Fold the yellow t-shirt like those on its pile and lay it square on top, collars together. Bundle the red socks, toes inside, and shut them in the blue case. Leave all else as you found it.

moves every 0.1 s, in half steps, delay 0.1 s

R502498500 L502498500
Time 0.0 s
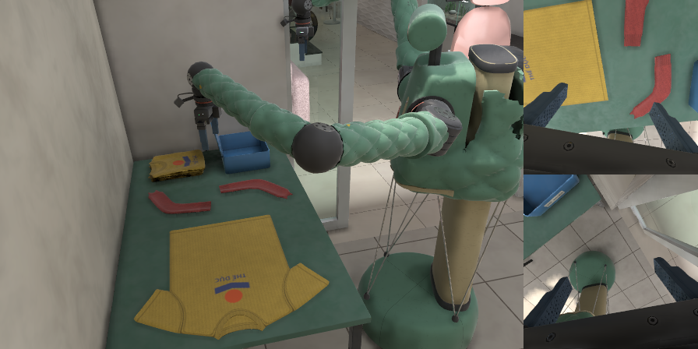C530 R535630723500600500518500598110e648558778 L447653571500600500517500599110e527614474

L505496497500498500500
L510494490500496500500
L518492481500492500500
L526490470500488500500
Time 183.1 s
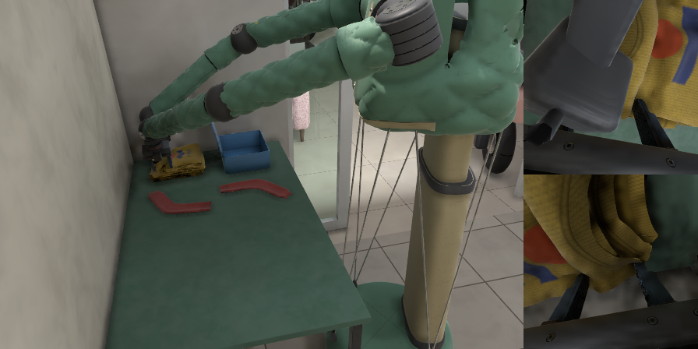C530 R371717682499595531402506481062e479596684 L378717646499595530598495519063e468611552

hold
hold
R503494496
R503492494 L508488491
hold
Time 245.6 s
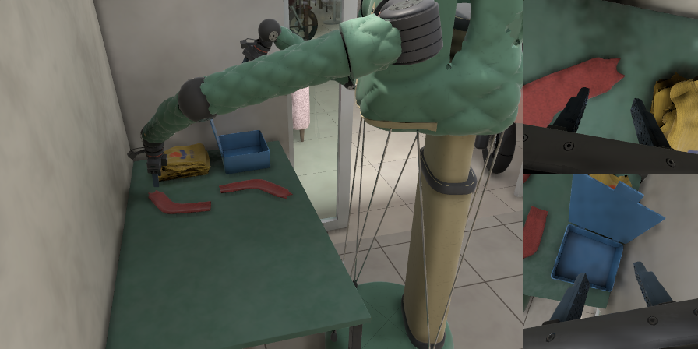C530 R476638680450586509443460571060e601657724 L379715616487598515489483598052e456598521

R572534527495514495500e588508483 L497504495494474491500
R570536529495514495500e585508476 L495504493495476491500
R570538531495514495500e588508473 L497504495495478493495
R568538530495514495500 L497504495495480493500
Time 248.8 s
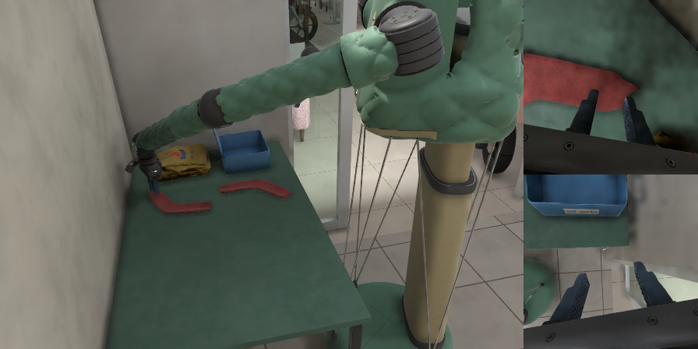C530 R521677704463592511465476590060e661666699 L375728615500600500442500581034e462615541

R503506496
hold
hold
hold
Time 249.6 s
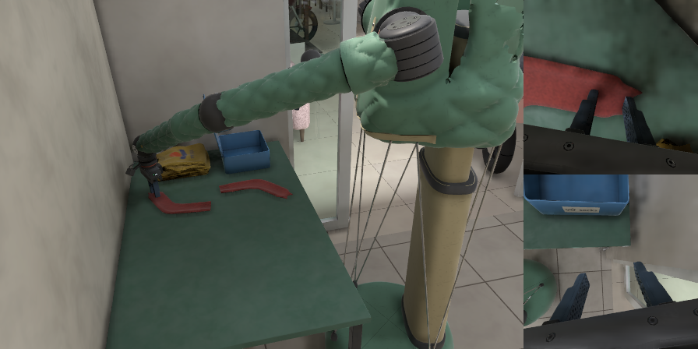C530 R521678703463592511465476590060e661667699 L375730615500600500442500581034e462617542

L505502497
L507502497
R502498498 L505502495
L505502497
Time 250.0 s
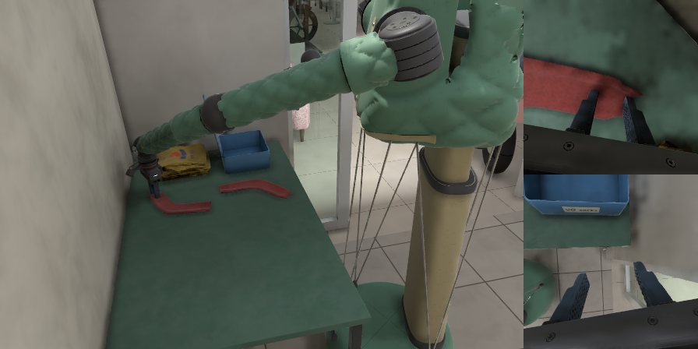C530 R521678703463592511465476590060e661667699 L375731615500600500442500581034e463618543

hold
L505502497502500500496
hold
hold
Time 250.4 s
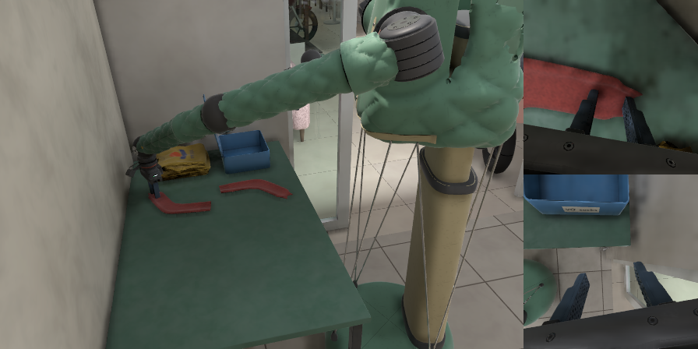C530 R521678703463592511465476590060e661667699 L375731615500600500442500581030e463618543

hold
L505504497500500500496
hold
L507502497500500500495
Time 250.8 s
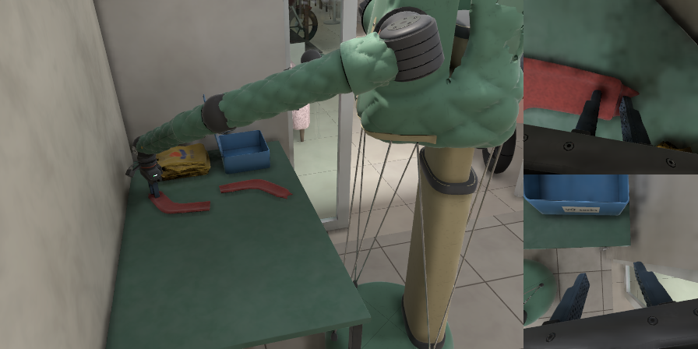C530 R521678703463592511465476590060e661667699 L375731615500600500442500581026e464618544

hold
hold
hold
L507502497502500502496
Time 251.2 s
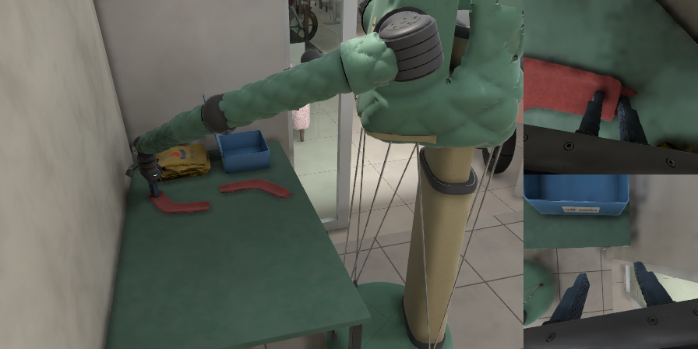C530 R521678703463592511465476590060e661667699 L375731615501600500442501581021e464618544

hold
L505502497502500500496
hold
L505502497500500500496
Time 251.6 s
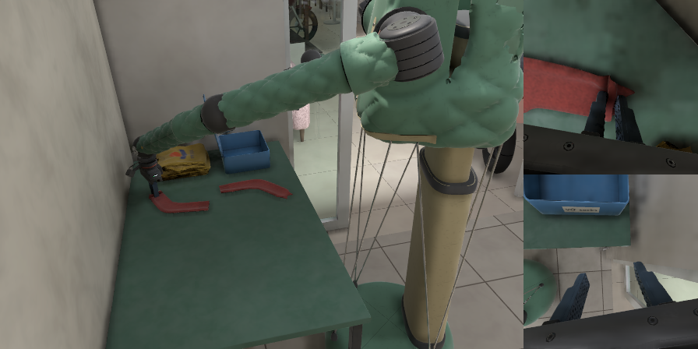C530 R521678703463592511465476590060e661667699 L375731615500600500441500581014e463618543

hold
L505502497500500500495
hold
L507502495
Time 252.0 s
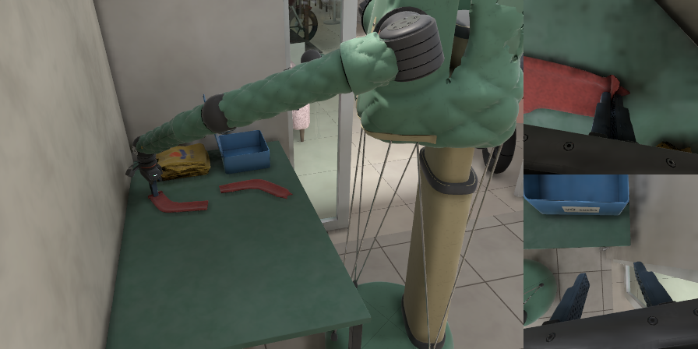C530 R521678703463592511465476590060e661667699 L375731615500600500441500581003e464618544

hold
hold
L507502497500500500490
hold
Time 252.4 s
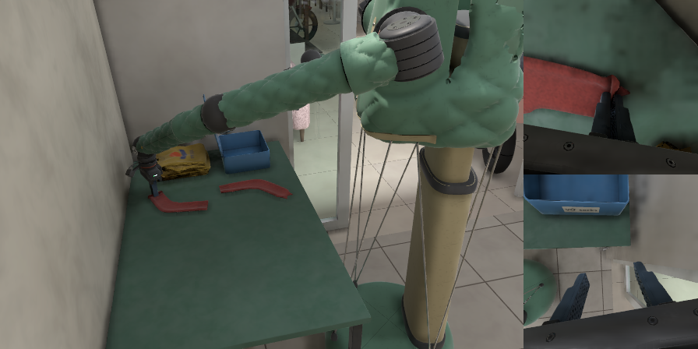C530 R521678703463592511465476590060e661667699 L375731615500600500441500581003e463618543

hold
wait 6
L507498495
L509494494502500500500
L510484492
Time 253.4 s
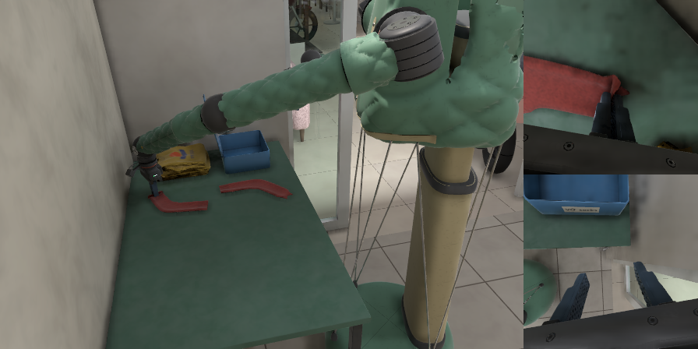C530 R521678704463592511465476590060e661667699 L376730614500600500442500581003e463617541

L512470490
L514460490500502500500
L516456489500504500500
L518452489
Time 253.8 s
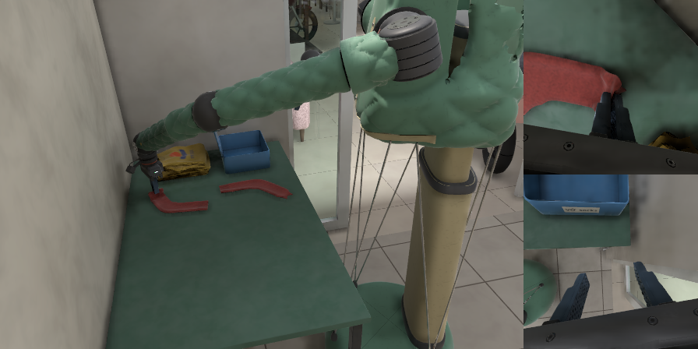C530 R521678703463592511465476590060e661667699 L378723613500600500443500582003e458610532

L519450487502502500500e484468475
L519448487500504500500e488464476
L520446487500504500500e488468478
L522448490500504498500e491472480
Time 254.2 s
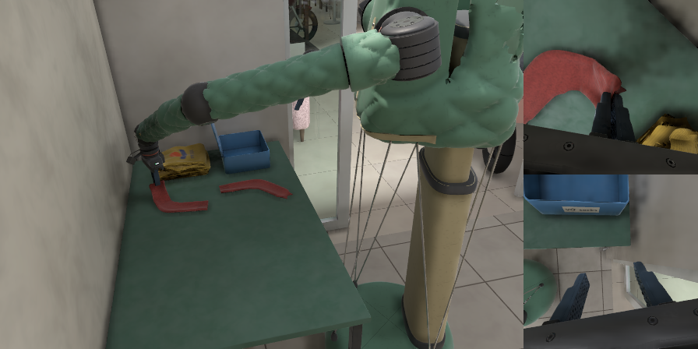C530 R521678703463592511465476590060e661667699 L382713610499600500445499583003e454600522

L520448489500504500500e493470481
L520454491500504500500e494478487
L518456491500504500500e496480487
L517460493500506498500e497482491
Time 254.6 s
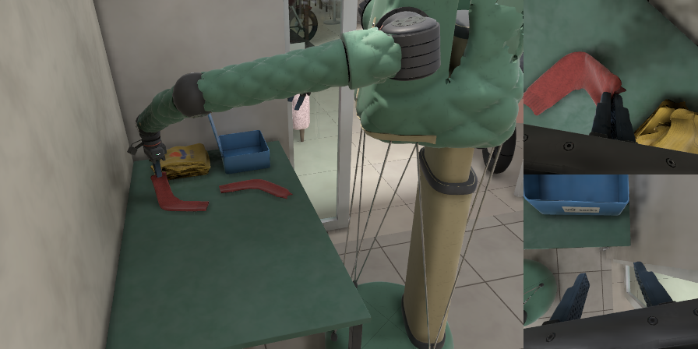C530 R521678703463592511465476590060e661667699 L386702609499600500448499585003e452592514

L517460493500508500500
L519462493500512500500
L519458495502514500500
L521460494500516500500
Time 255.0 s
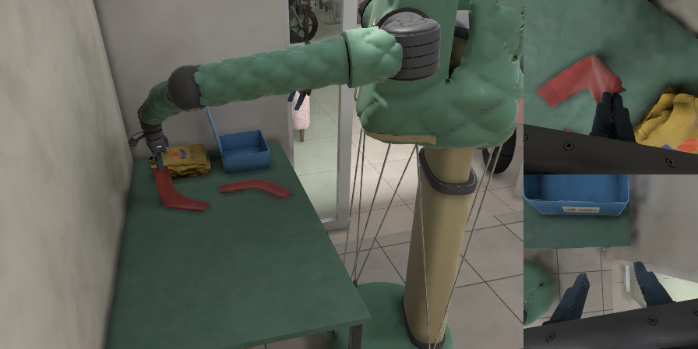C530 R521678703463592511465476590060e661667699 L390694608499600501456499590003e451585509

L521460494500518500500
L521460496500522498500e498484498
L523462496500524498500e498482500
L521462496500524500500
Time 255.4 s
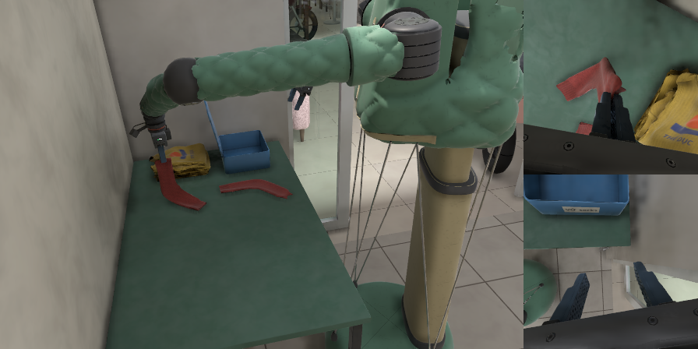C530 R521678703463592511465476590060e661667699 L394686607500600501472499596003e450579505

L521462494500526500500
L523462496500528500500
L523464498500528500500
L523464498500528500500
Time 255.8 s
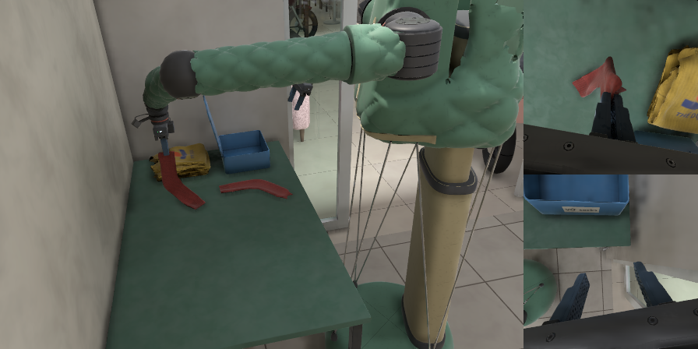C530 R521678703463592511465476590060e661667699 L399678607500600501493499600003e450574501

L523466496500528500500e501484496
L523470498500528500500e500486500
L522472500500528500500e502490502
L522476500500528500500e500498502
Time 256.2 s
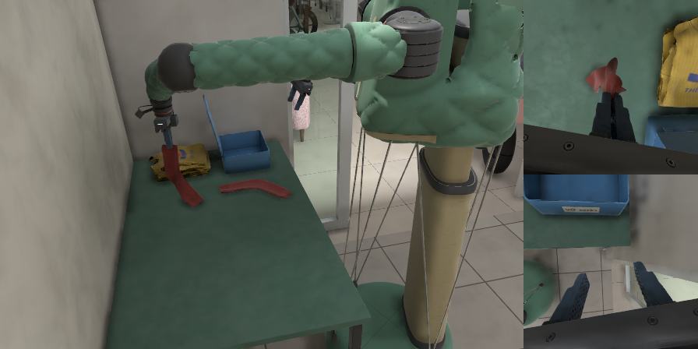C530 R521678703463592511465476590060e661667699 L404672607499600501514499599003e450569498

L520472501500528500500e499496504
Re486504508 L520478500500526500500e499496506
L520478501500528500500
L520478503500530500500
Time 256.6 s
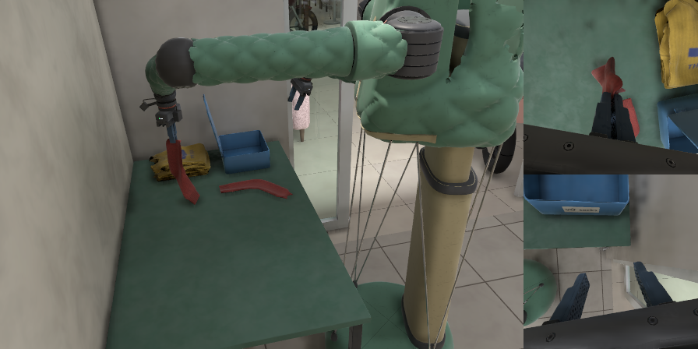C530 R521678703463592511465476590060e661667699 L407668608500600501532500595003e450567497

L519476505500530500500
L520478503500532500500
L519480505500532500500e501494508
L519480507500534500500
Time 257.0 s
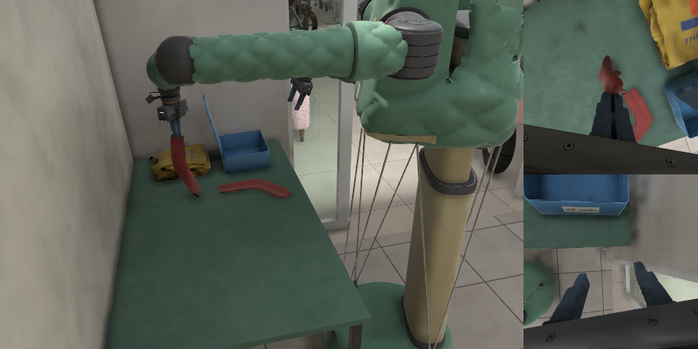C530 R521678703463592511465476590060e661667699 L411663609499600501557500582003e451564496

L519480507500534500500
L519480507500534500500
L519484507500534500500
L519484507500534500500e499496516
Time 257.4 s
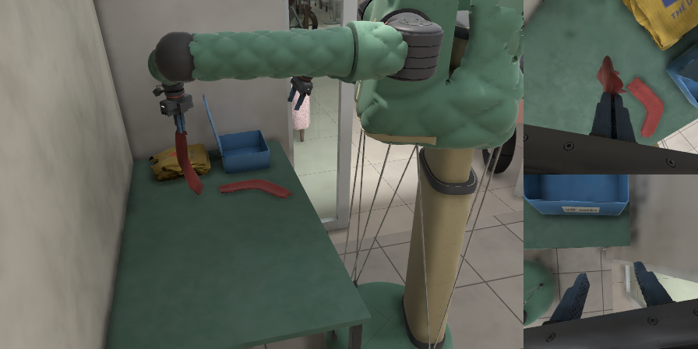C530 R521678703463592511465476590060e661668699 L415660612500600501577500564003e451563496

L519484509500534500500
L519486509500532500500
L519492507500530500500
L517492507500526500500
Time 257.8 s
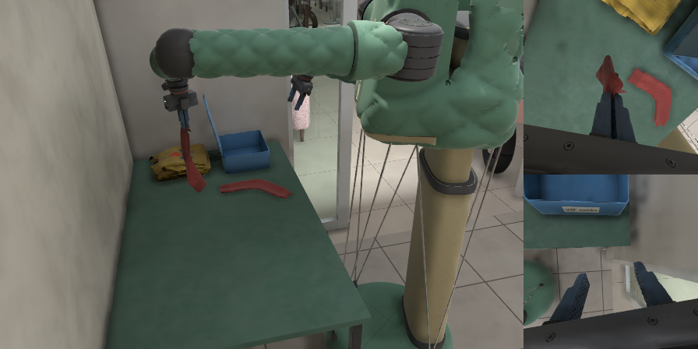C530 R521678703463592511465476590060e661668699 L418658614500600501588500547003e451562498

L517494507500526500500
L517496507500524500500
L519498507500524500500e499502518
L521498510500524500500
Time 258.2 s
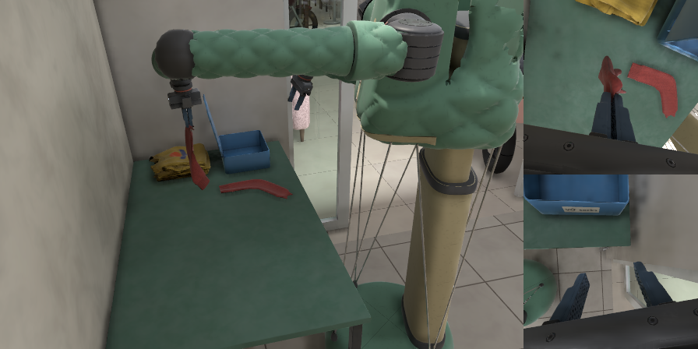C530 R521678703463592511465476590060e661668699 L422658616500600500596500529003e450562499

L521496510500524500500
L523498510502524500500
L521498510502526500500
L521498510500526502500
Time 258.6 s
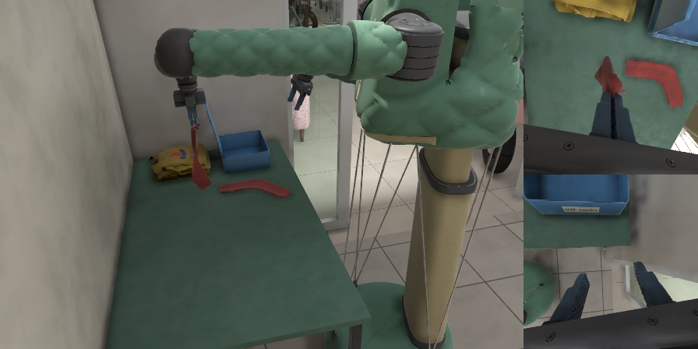C530 R521678703463592511465476590060e661668699 L426658619500600501599500511003e450562500

L521498510500526502500
L522498512500524500500
L521498510500524500500e499504520
L521496510500524500500
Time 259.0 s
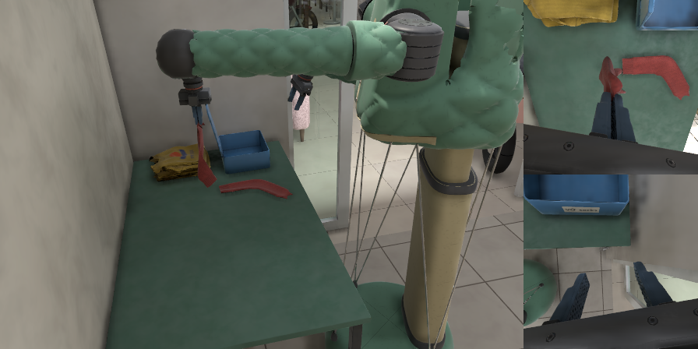C530 R521678704463592511465476590060e661667699 L431658622499600501599501489003e450562503

L519496509500522500500
L519500509500520500500
L517498509500518500500
L515496507500518500500
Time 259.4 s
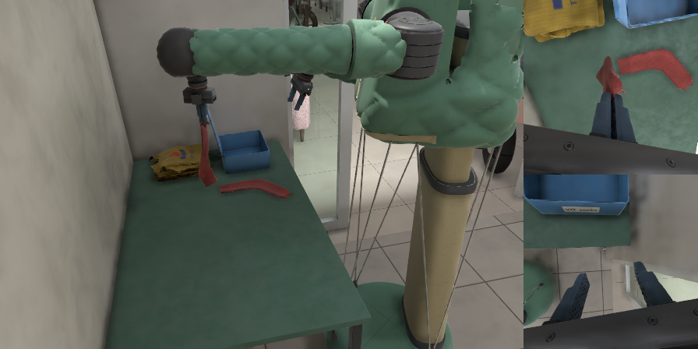C530 R521678703463592511465476590060e661667699 L434658624500600500597500477003e450563505

L513496504500516500500
L511498504500512500500
L510498504500510500500
L508496501502508500500
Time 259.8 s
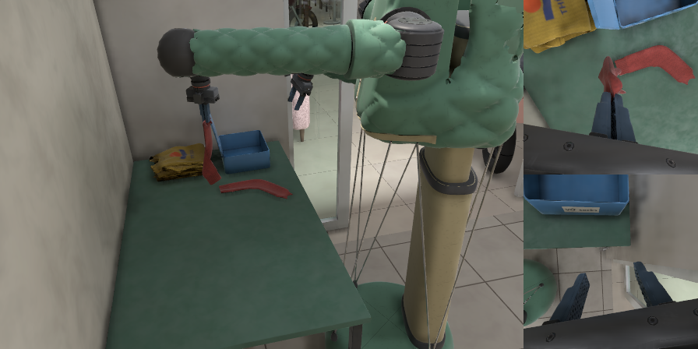C530 R521678703463592511465476590060e661667699 L436658626500600500594500467003e450563506

L506496499502504500500
L505498497500502500500
hold
hold
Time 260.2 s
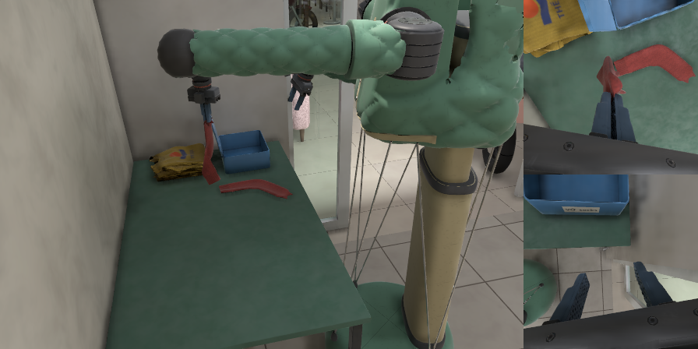C530 R521678703463592511465476590060e661667699 L437659626500600501594500465003e450563506

hold
hold
hold
hold
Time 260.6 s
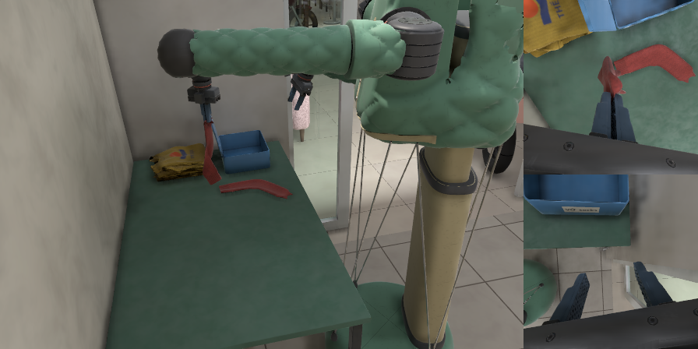C530 R521678703463592511465476590060e661667699 L437659626500600501594500465003e450563506

hold
L503498496500502500500
L503498496500506500500e500500512
L503498496500508502500
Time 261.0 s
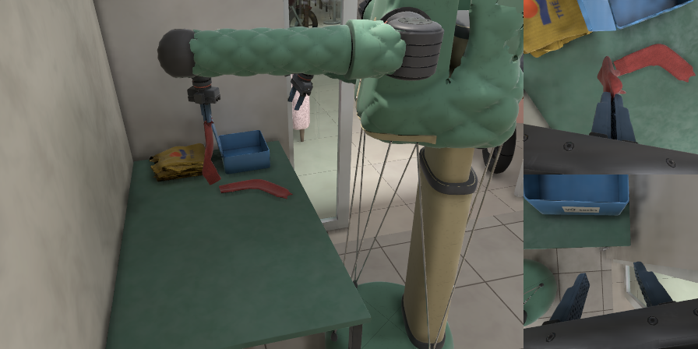C530 R521678703463592511465476590060e661667699 L437659626500600501593500463003e450563506

L503496496500512502500
L503496494500516500500
L503496494500518500500
L503496494500520500500
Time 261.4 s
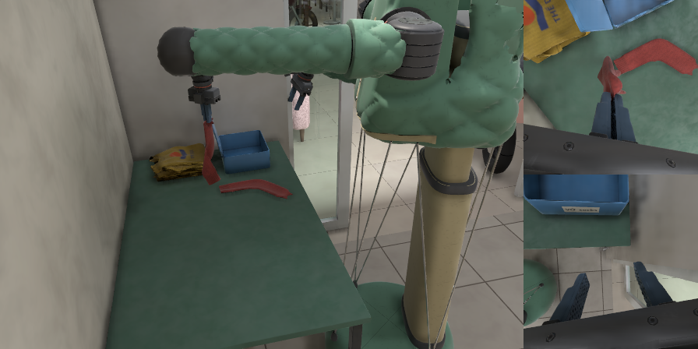C530 R521678703463592511465476590060e661667699 L437659625500600500589500454003e450563506

L503496492500524500500
L503496492500526500500
L505496493500528500500
L505496493500530500500e499504504
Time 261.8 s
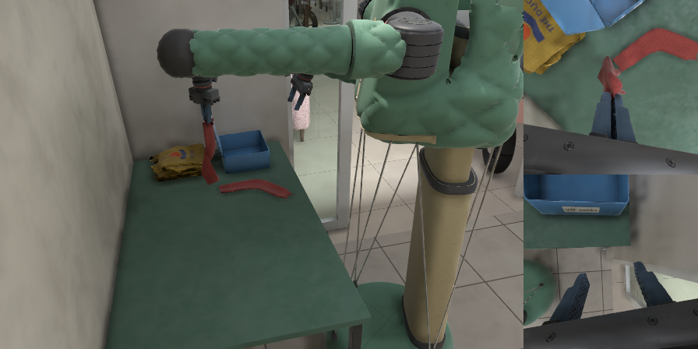C530 R521678703463592511465476590060e661667699 L437658624500600500578500437003e450563504

Re489502506 L505496493500532500500e499500506
L507496493500532500500
L507498493500532500500
L503494492500534500500
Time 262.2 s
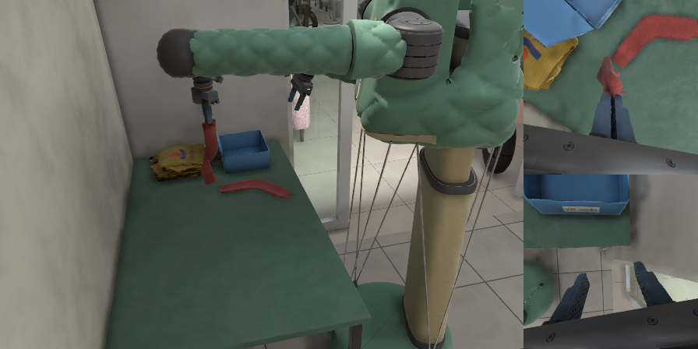C530 R521678703463592511465476590060e661667699 L438658623500600500561500420003e450563503

L506496491500534500500
L506496491500532500500e500504502
L506496491500532500500e500502502
L505496493500532502500e500506502
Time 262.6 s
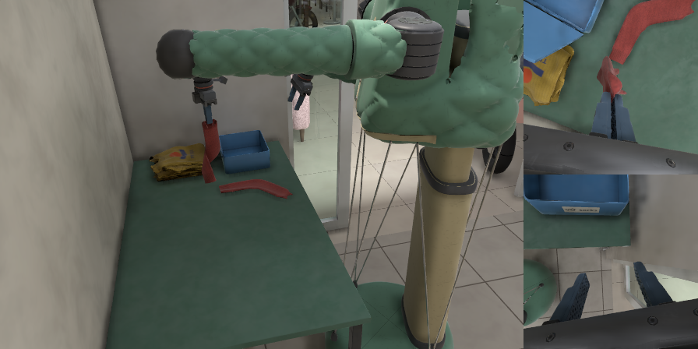C530 R521678703463592511465476590060e661667699 L439658622500600500539500408003e450563502

L505498493500532502500e500508502
L505498493500530500500e500506502
L503496492500528500500e500506502
L503496492500526500500e500506502
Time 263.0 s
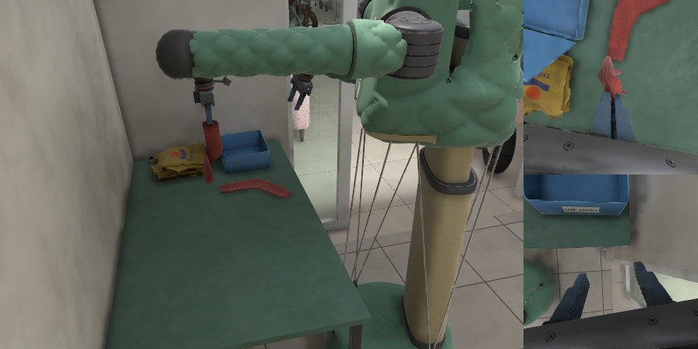C530 R521678703463592511465476590060e661667699 L439658621499600500516500401003e450563501

L505496493500524500500e500506502
L505496495500524500500e500506502
L505498495500524500500
L505496495500526500500
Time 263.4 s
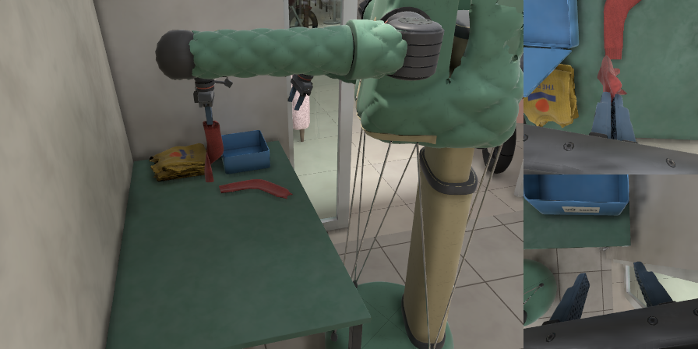C530 R521678703463592511465476590060e661667699 L440658620500600500498500400003e450563500

L505496493500526500500
L505498493500528500500e500504502
L505498495500528500500e499504504
L505496495500530500500
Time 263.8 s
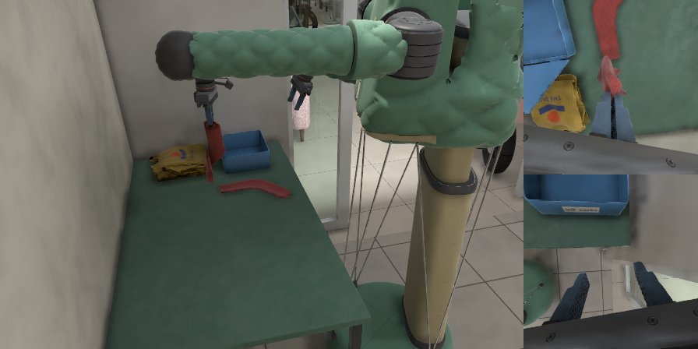C530 R521678703463592511465476590060e661667699 L441658619500600500477500403003e450563499

L505498493500532500500
L505498493500532500500e500506502
L505496493500530500500e500502502
Re486506508 L505496493500530500500e499502504
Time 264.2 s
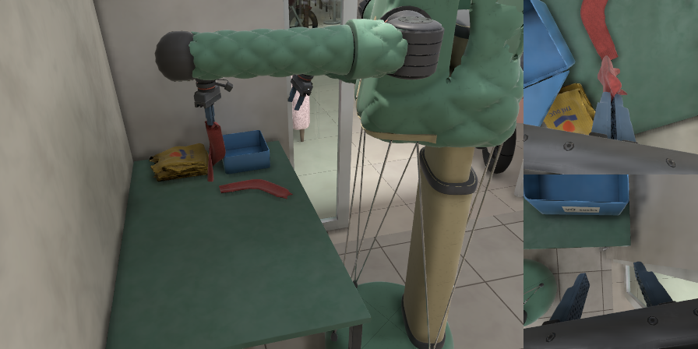C530 R521678703463592511465476590060e661666699 L441658618500600500455500411003e450563498

L505498495500530500500e500506502
L505498495500530500500
L505496495500530500500
L505498493500528500500
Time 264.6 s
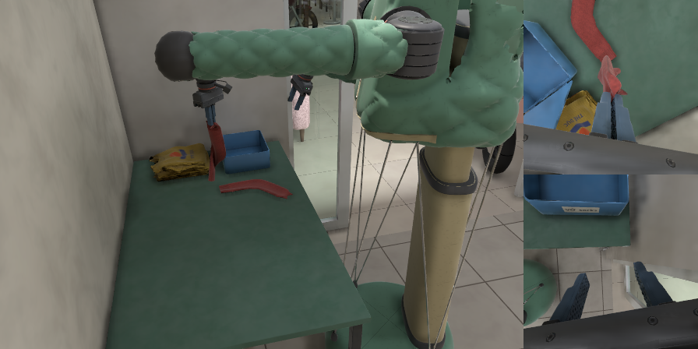C530 R521678703463592511465476590060e661667699 L442658617500600500435499424003e450563497

L505496493502528500500e500504502
L505496495502526500500e500502502
L505498495500524500500
L505498495500522500500
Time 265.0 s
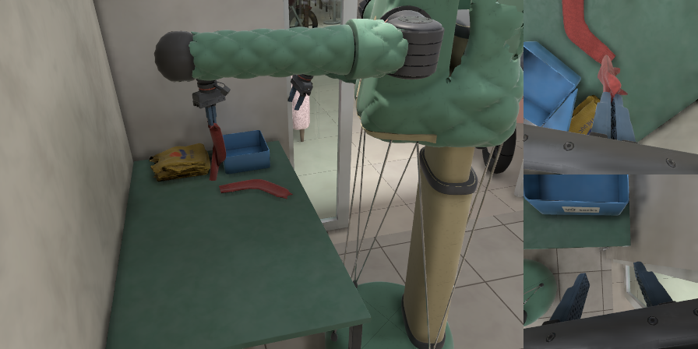C530 R521678703463592511465476590060e661666699 L443658616500600500420500439003e450563496

L503496494500520500500
L503496494500518500500
L505498497500516500500
L505498497500514500500
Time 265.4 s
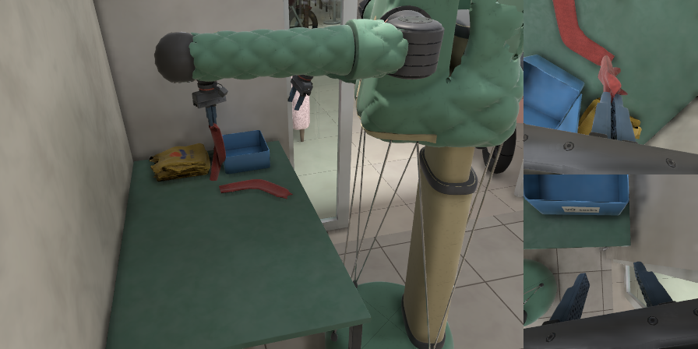C530 R521678703463592511465476590060e661666699 L443658616500600500414500449003e451563496

L505496497500510500500
L503496496500506500500
L503498496500504500500
hold
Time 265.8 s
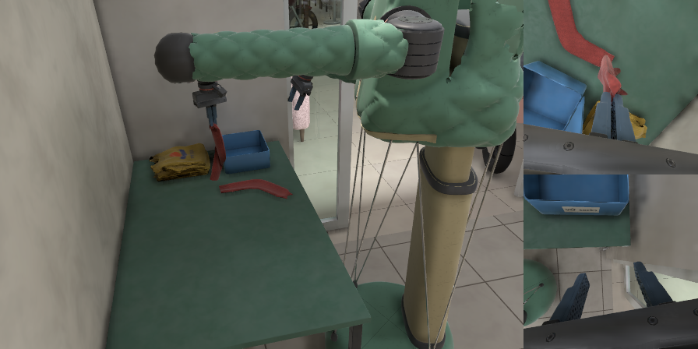C530 R521678703463592511465476590060e661666699 L443658616500600500411500454003e451564496

L502498498500502500500
L502496498
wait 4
L502500498
L504502499500498500500
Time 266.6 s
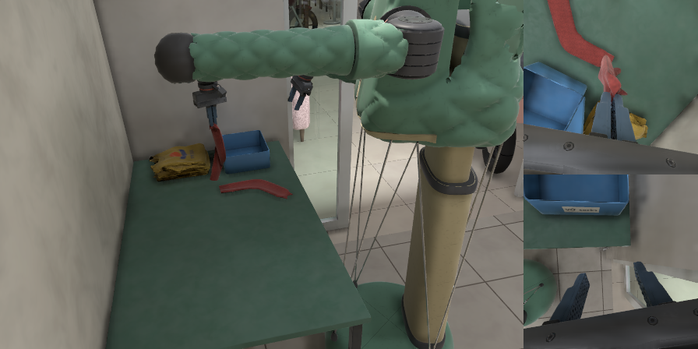C530 R521678703463592511465476590060e661666699 L443658616500600500411500454003e451564496

L504504499
L506506499502496500500e500502512
Re488506510 L506510499502494500500e500506512
L506510499500494500500
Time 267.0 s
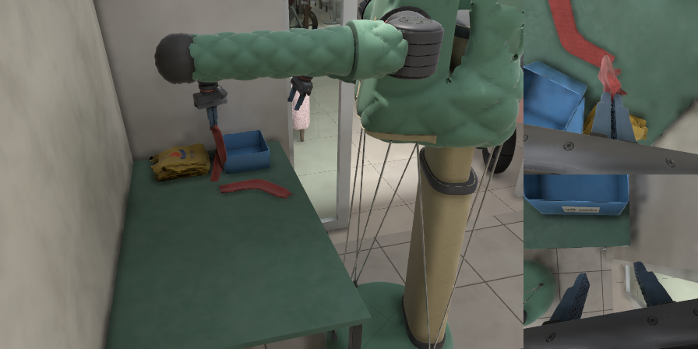C530 R521679703463592511465476590060e661668699 L444660616500600500412500452003e450564496

R503496496500500500500 L506510499500492500500
R503500496 L510516500500492500500
L508510501500492502500
L506508501500492502500
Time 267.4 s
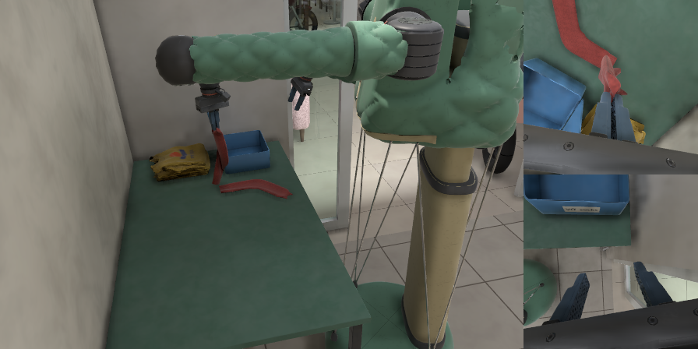C530 R521678703463592511465476591060e661667699 L445663617500600500415500447003e450566498

L506508501500490500500
L508506501500486500500
L508506501502484500500
L506506501502482500500
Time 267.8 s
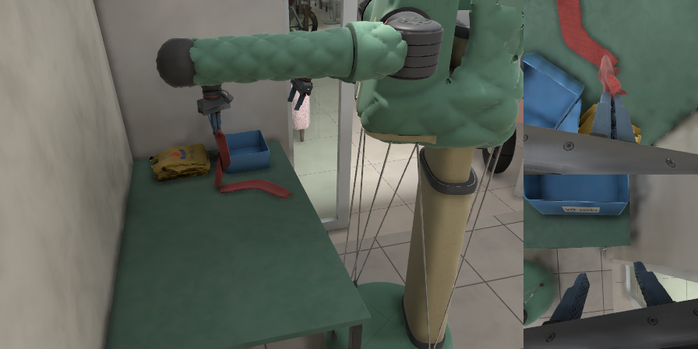C530 R521678703463592510465476591060e661667699 L446666618500600500422500438003e450568498

L506506501500478500500
L508506501500476500500
L508506503500474500500e499510518
L508504503500472500500e499506516
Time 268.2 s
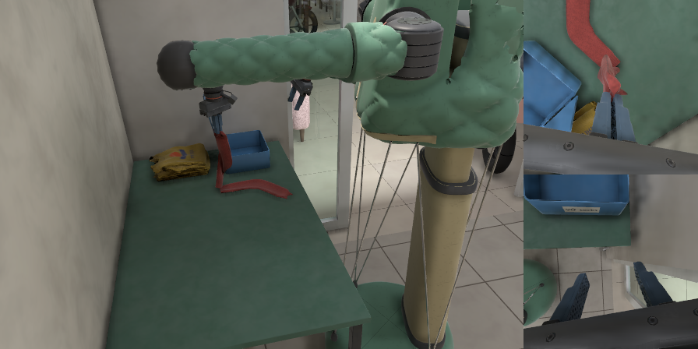C530 R521678703463592511465476591060e661667699 L447668618500600500432500426003e450569500

L508504503500470500500e499508516
L508506503500470500500
L506504503500470500500
L506504501502470500500
